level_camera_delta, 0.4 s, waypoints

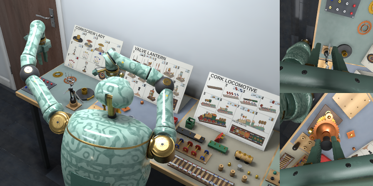R -118 1043 1375, 0 100 0, -39 0 92, 24. L -532 1015 1623, -1 100 -1, 55 1 83, 28. Base. Camera 1299, 1 60 80, 100 -2 0

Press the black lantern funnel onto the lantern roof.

R500512500500500500476 L501499500 B500500500
